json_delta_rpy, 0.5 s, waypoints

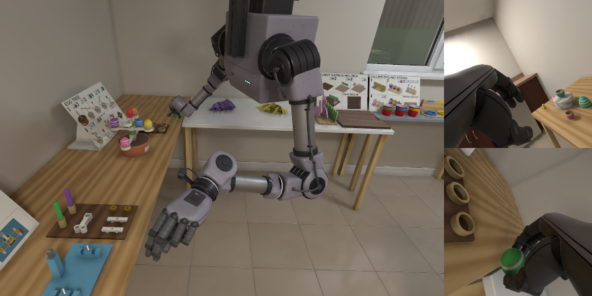R 122 -778 91, -38 -41 -83, 31 -90 30, 37, tips 15 20 125, 23 72 125, 5 72 125, -12 42 56, -28 40 51. L 452 421 295, 55 32 -77, -52 -59 -62, 41, tips 15 -19 124, 23 -75 126, 5 -74 125, -11 -40 66, -27 -38 59. Base. Camera 494 799 733, -36 -80 -48, -92 39 4

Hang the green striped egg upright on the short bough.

{"right": {"position": {"x": 18.6, "y": 182.2, "z": 75.4}, "rotation": {"roll": -2.5, "pitch": -29.8, "yaw": -18.5}, "grip": 0.23, "thumb": {"thumb_x": 1.1, "thumb_y": 14.6, "thumb_z": -2.5}, "index": {"index_x": -0.5, "index_y": -6.2, "index_z": -1.1}, "middle": {"middle_x": 0.0, "middle_y": -7.9, "middle_z": -2.1}, "ring": {"ring_x": 0.2, "ring_y": -0.3, "ring_z": 0.7}, "little": {"little_x": 0.3, "little_y": -0.3, "little_z": 0.5}}, "left": {"position": {"x": 0.0, "y": 0.3, "z": 0.2}, "rotation": {"roll": 0.1, "pitch": 0.0, "yaw": 0.1}, "thumb": {"thumb_x": -0.1, "thumb_y": -0.1, "thumb_z": 0.0}, "index": {"index_x": 0.1, "index_y": -0.9, "index_z": 0.0}, "middle": {"middle_x": 0.0, "middle_y": -0.6, "middle_z": 0.0}, "ring": {"ring_x": -0.2, "ring_y": 0.0, "ring_z": 0.1}, "little": {"little_x": -0.1, "little_y": -0.3, "little_z": -0.1}}, "base": {"forward": -0.2, "left": -0.2, "turn_left": 0.0}}
